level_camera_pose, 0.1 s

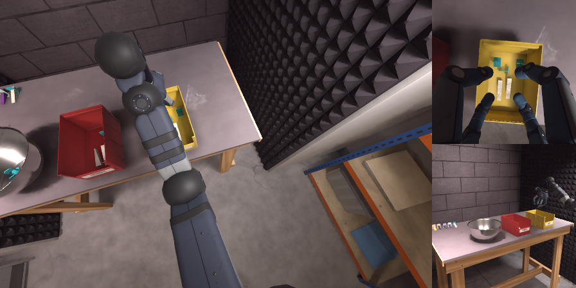R -198 415 322, -17 91 39, 91 30 -30, 50, tips 0 -33 147, 33 0 147, 0 33 146, -33 0 146. Base. Camera 617, 0 93 36, 100 0 0
R450604331483591539591530470050t500500500i500500500m500500500r500500500 B500500500

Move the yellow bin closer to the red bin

R450604331483590539591530470050t500499500i501501500
